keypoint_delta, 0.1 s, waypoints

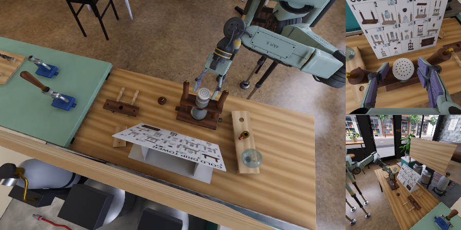R 114 601 358, -33 78 -52, -85 -1 53, 69. Base. Camera 843, -3 92 39, 100 3 0

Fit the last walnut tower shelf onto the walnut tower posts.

R506479511501499500501499500 B500500500
